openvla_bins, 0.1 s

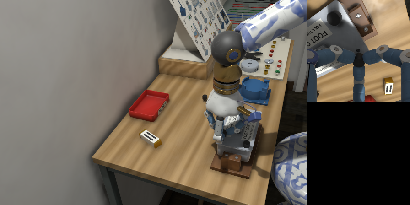R 182 86 773, 9 80 59, -99 12 -2, 12, tips 0 -14 132, 13 8 130, -11 7 132. Base. Camera 638, -10 -80 -59

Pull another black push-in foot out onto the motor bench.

128 128 128 128 128 128 0 128 128 128 128 128 128 128 128 128 128 128 128
